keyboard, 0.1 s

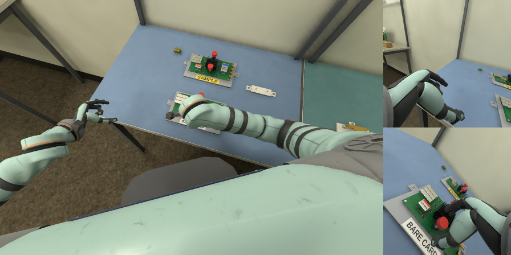R 24 547 297, 0 100 0, 20 0 98, 59, tips 12 4 104, 20 76 105, 6 76 105. L -267 479 260, 65 65 40, 53 0 -85, 42, tips 13 -2 104, 13 -77 105, 5 -36 62. Base. Head -14 63. Camera 609, 2 92 39, 100 -2 0

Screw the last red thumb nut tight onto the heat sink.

R> z3 L> x1
